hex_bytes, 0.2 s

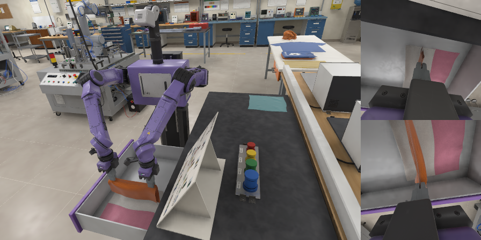R -379 722 744, 0 100 0, -28 0 -96, 2. L -184 721 686, 0 100 0, -28 0 -96, 2. Base. Camera 1502, -4 50 87, 100 7 0

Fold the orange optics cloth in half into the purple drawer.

7FC74D843800800800FFF7FC74F84C800800800FFF800800800
